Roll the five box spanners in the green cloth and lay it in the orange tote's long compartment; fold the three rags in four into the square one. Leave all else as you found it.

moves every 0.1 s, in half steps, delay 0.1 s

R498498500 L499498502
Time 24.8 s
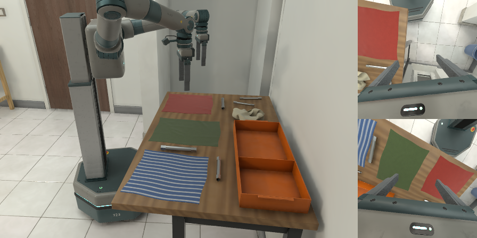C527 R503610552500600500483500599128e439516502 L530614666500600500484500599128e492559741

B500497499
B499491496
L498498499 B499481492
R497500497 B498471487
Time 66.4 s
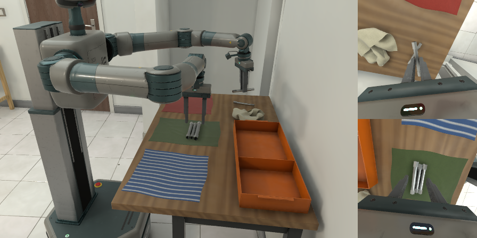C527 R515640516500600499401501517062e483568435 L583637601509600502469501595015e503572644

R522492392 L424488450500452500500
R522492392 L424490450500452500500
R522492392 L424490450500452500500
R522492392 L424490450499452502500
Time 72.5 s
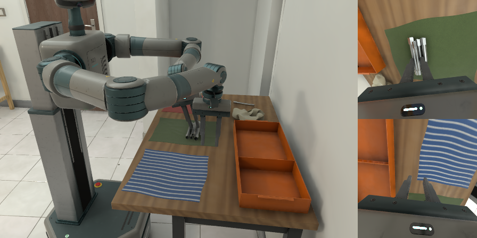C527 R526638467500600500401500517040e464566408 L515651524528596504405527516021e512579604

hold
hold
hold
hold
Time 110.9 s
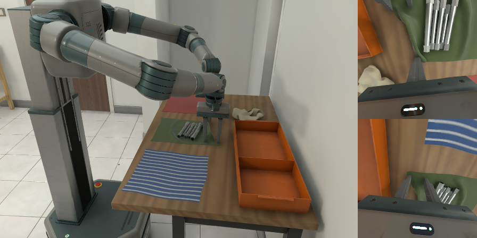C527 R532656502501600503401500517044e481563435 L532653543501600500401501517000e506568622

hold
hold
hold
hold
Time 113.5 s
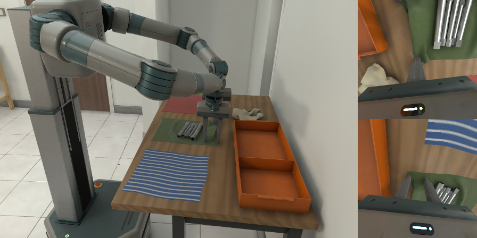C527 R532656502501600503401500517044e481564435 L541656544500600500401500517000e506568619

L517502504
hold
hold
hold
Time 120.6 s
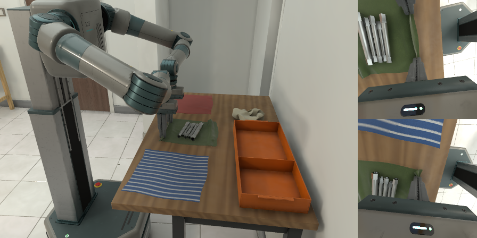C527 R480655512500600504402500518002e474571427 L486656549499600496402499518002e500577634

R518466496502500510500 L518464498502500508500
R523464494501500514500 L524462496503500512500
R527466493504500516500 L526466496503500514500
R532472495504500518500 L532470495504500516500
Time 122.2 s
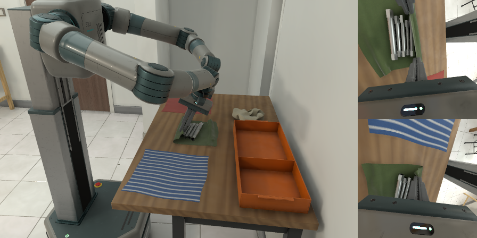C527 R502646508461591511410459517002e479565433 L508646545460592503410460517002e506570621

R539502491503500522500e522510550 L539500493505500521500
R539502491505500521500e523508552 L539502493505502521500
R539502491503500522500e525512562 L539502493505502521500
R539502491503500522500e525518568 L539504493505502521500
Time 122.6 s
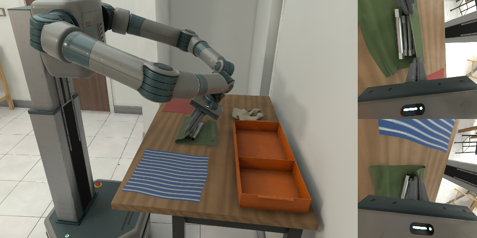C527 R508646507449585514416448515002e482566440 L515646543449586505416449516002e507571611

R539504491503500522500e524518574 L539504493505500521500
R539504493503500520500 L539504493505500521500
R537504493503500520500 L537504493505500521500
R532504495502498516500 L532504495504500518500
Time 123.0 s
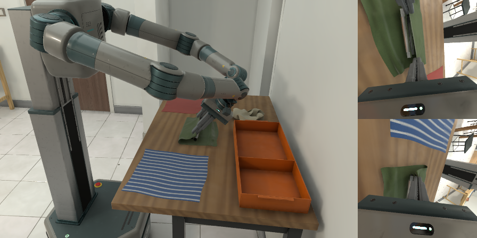C527 R515647505440578516423438514002e486569451 L522647542438578507423438515002e506572597

R523502494503498514500 L522502497503500514500
L512500499
hold
hold
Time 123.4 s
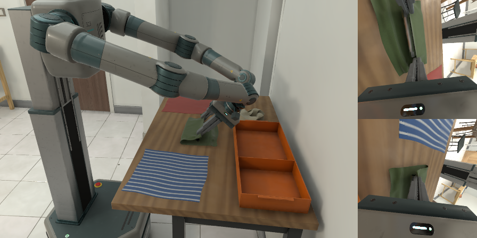C527 R518648505435574516427433513002e488571460 L525648541434574508427433514002e505573587

R498498500498500500500
hold
hold
hold
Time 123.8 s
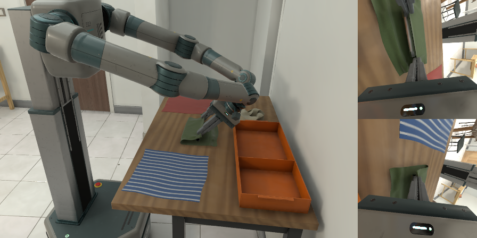C527 R518648505435574516427433513002e488571460 L525648541434574508427433514002e505573587

hold
hold
hold
R494496499 L495498503
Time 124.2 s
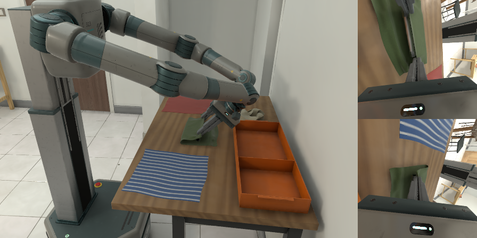C527 R518648505435574516427433513002e488571460 L525647541434574508427433514002e505573587

hold
hold
hold
hold
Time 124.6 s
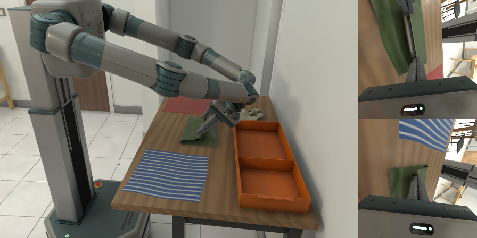C527 R518648505435574516427433513002e488571460 L525648541434574508427433514002e505573587

hold
hold
hold
hold
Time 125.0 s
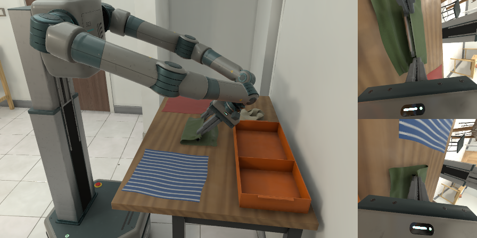C527 R518648505435574516427433513002e488571460 L525648541434574508427433514002e505573587

hold
hold
hold
hold
hold
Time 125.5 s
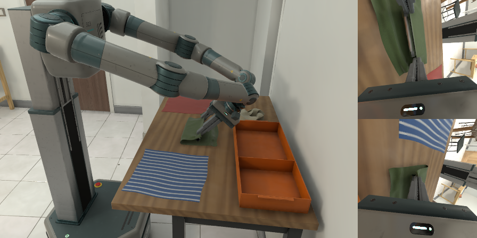C527 R518648505435574516427433513002e488571460 L525648541434574508427433514002e505573587

hold
hold
hold
hold
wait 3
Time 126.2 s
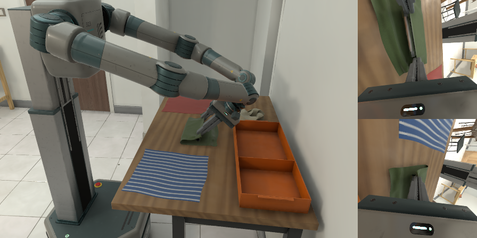C527 R518648505435574516427433513002e488571460 L525648541434574508427433514002e505573587

hold
hold
hold
hold
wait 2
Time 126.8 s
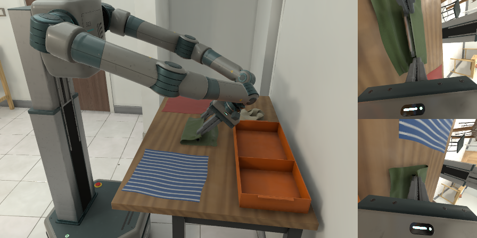C527 R518648505435574516427433513002e488571460 L525648541434574508427433514002e505573587

hold
hold
hold
hold
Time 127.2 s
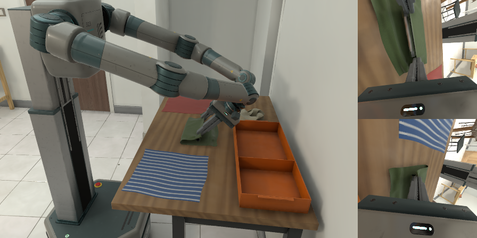C527 R518648505435574516427433513002e488571460 L525648541434574508427433514002e505573587

R502498500 L500496502
R508498498 L506496501500502500500
R514496499 L510496500
R514496499500500498512 L512496499502502500512
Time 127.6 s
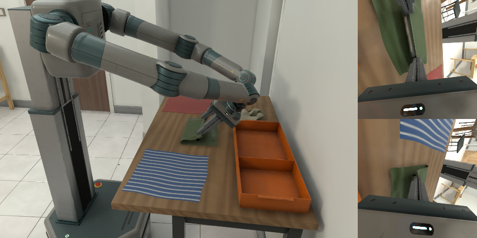C527 R519648504434574516427433513002e488571462 L526647541434574508427433514002e505572585

R510496500
hold
hold
hold
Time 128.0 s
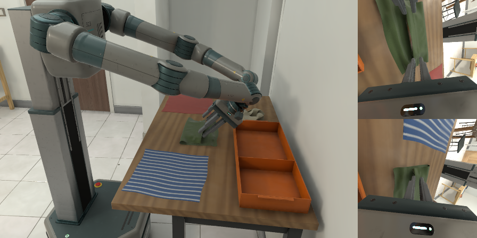C527 R521647504435574516427433513014e489571463 L528647541434574509427433514014e504572581

hold
hold
R508486498498500499500 L506486501
R518474498497500497500 L516474498499500496500
R522462499497500488500 L521462495495498489500
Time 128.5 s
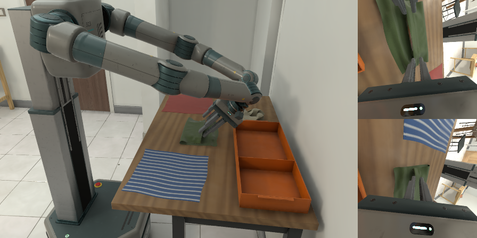C527 R522646504436575516426434514014e489570464 L529646541434574509427433514014e504571579

R519458502499502480500 L517456492493498481500
R507462504500502473500 L506460492490498474500
R498466507499504469526 L493468489489496472526
R487476507501504469500e481468412 L483476490487496470500
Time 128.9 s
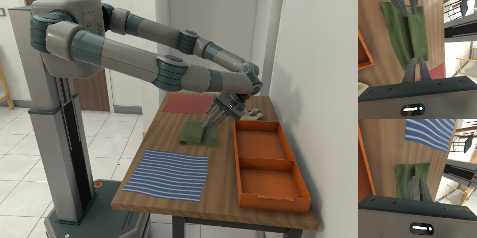C527 R525641504445582515419443515028e488564455 L531641539443582506419443516028e508566592

R481480507501504469540 L477480489487496470540
R479484507503504468530 L475484490487496470530
R478488509503504468528 L472486488487496472528
R478490511503504468500 L472490488487496472500
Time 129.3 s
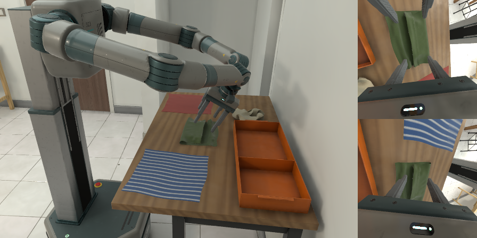C527 R522638505461591516411458517097e484560441 L528638537458591499411458517096e509564608

R476496512503504468500 L472494488485496473500
R475502514503502468500 L471502490485496471500
R475508514503502468500 L471508490485498471500
R473512517503502468500 L469514491485498471500
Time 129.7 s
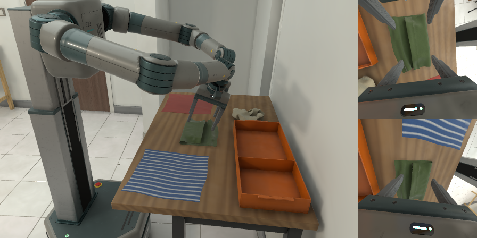C527 R519638507478596518405474518096e480558431 L524638536473596492405474518096e508564619

R473516517503502468500 L469518491485498473500
R473520517503502468500e478506466 L467520489485498473500
R473522517503502470500e478510470 L467520491485498473500
R477518516504500474500e482508476 L471516492488500476500
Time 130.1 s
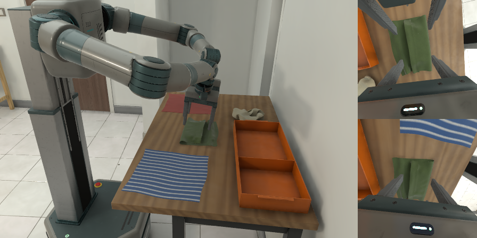C527 R515642510495598519402491519096e476559425 L519641534488598484402491518096e506566626

R480512513503500479500 L478512495490500482500
R488506509 L485506495493500489500
hold
hold
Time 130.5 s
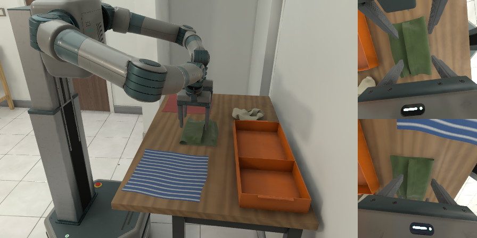C527 R513643512504598520402500519096e474560423 L517643533496598480402500518096e504567630

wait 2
L498498500
hold
L500500500
R500498500
hold
L500498500
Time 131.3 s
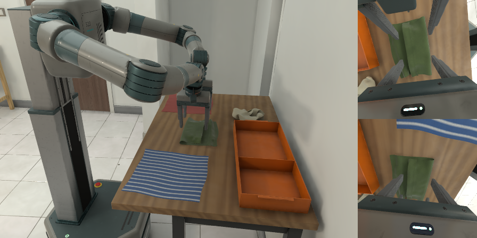C527 R513643512504598520402500519096e474560423 L517643533496598480402500518096e504568630

hold
hold
R496504501500500500497 L496504501500500500497
R492512502 L494510501e500502498
R488522501 L490520500e498510499
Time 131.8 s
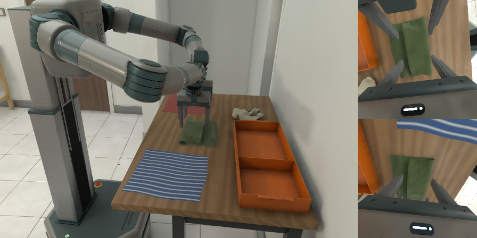C527 R513644512504598520402500519093e474560423 L517644533496598480402500519093e504568630

R486528501 L488526501500500498500e498512499
R488532501 L488532501
R490532502 L490534502
R494534501 L494534501
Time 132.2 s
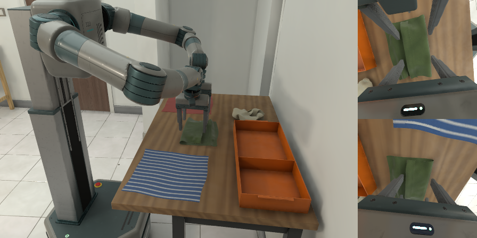C527 R512648512503598520402500519093e474563423 L516648533496598479402500519093e503570630

R496534501 L496534501
R496530501 L498528500
R498522500 L498522500
R498512500
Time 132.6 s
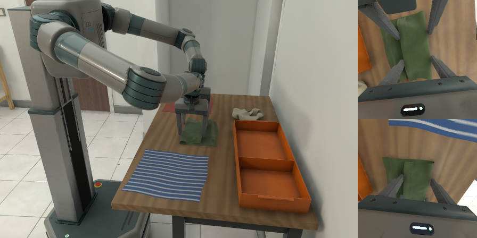C527 R511653512503598520402499519093e473566424 L515653533496598479402500519093e503573630

hold
hold
hold
hold
R498498500500500500497 L496498501500500500497
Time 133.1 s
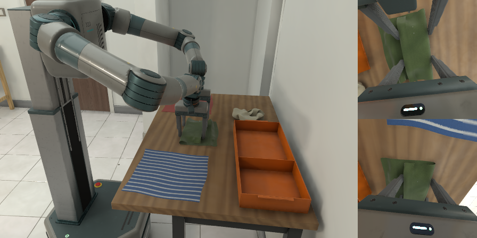C527 R511655512503598520402500519093e473567424 L515655533496598479402500519093e502573630

R496498501
R494498501500500500495 L494498501500500500494
R492498502500500498490 L492498502500500500492
R492498502
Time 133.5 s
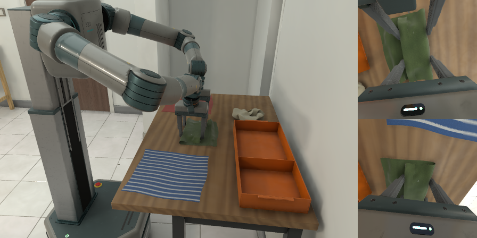C527 R511655512503598520402500519080e473567424 L515655533496598479402500519082e502573630

R492498502500500500497 L492500502500500500496
R492498502 L492500502
R492498502500500500496 L492498502500500500495
R492498502 L492498502
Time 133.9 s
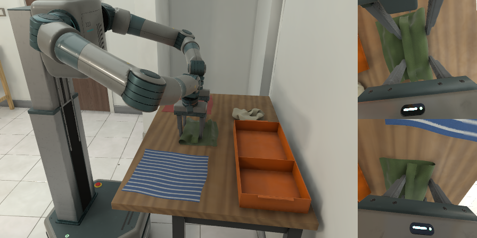C527 R510655512504598520402500519074e473567424 L514655534496598479402500519073e502573630

R492498502500500500496 L492498502500500500496
R492498502 L492498502
R492498502500500500496 L492498502500500500496
R492498502 L492498502
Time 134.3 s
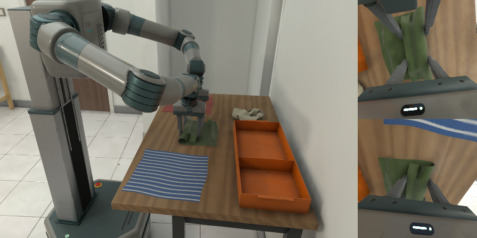C527 R509655512504598520402500519066e473567424 L513655534496598479402500519066e502574630

hold
L494498501
R496498501
hold
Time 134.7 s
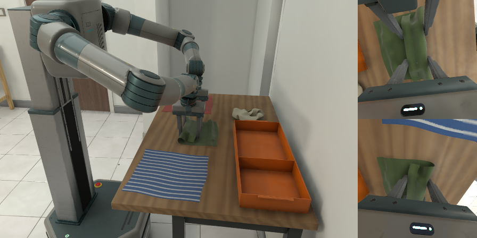C527 R509655512504598520402500519066e472567423 L513655534496598479402500519066e502574631

hold
hold
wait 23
R496498501500500500496 L496498501500500500496
R494498499500500500492 L494498501500500500492
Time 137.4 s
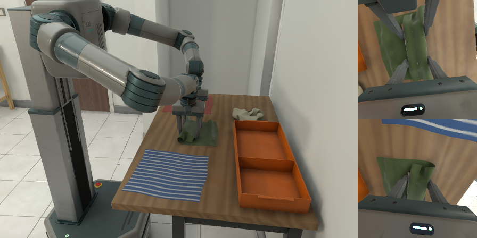C527 R508655512504598520402500519065e472567423 L513655534496598479402500519066e502574631

R492498500 L492498500
R492498502500500498493 L492498502500500498492
R490498502 L492500502
R492498502500500500496 L492498502500500500496
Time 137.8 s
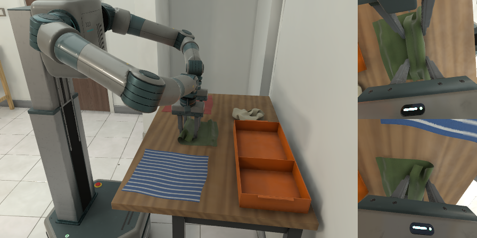C527 R508655512504598520402500519054e472567423 L512655534496598479402500519054e502574631

R490498502 L492498502
R492500502500500500496 L492498502500500500496
R490498502 L492498500
R492498502500500500496 L492498502500500500495
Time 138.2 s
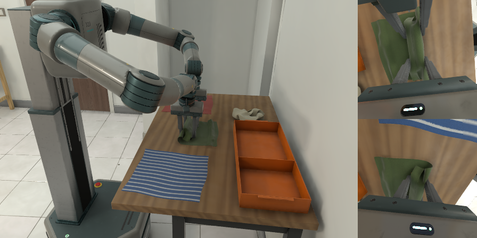C527 R507655513504598520402500518046e472567423 L511655534496598479402500519046e502574631

R490498502 L492498502
L492498502
hold
hold
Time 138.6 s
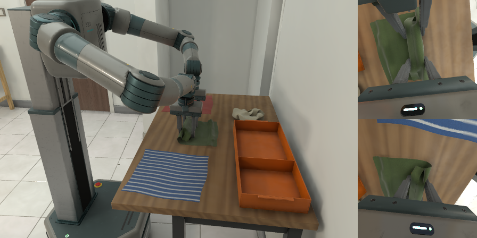C527 R506655513503598520402500518045e472568423 L510655535496598480402500519045e502574631

hold
hold
hold
hold
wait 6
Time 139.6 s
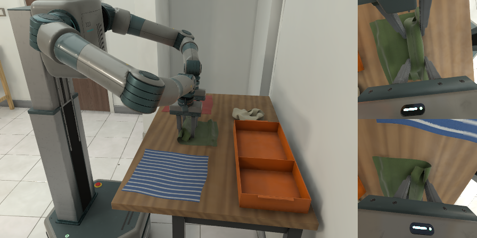C527 R506655513503598520402500518045e472568423 L510655535496598480402500519045e502574631

hold
hold
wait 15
R496500501
R496500501500500500495 L498498500500500500504
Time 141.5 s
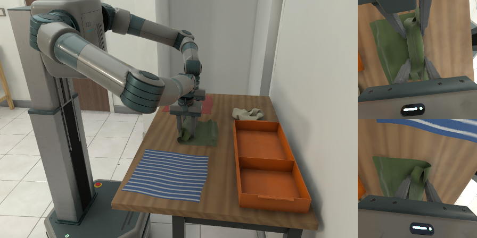C527 R506655513503598520402500518045e472568423 L510655535496598480402500519045e502574631

R498498499501500506500 L498498499501498506500
R497496497503500514500 L498496499503498514500
R499494496506500523500 L498494499506498523500
R500490498505500530500 L500490498507498529500
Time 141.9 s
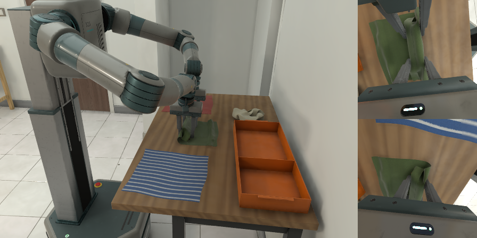C527 R505655513499598521402495518045e472568423 L509655534492598480402496518045e502574630

R501486498506502534500e515494521 L500488500506498535500
R500486500506502535500e519498528 L500486502507500537500
R502486500507502537500 L500486502507500537500
R502486500507502537500 L502486501507500537500
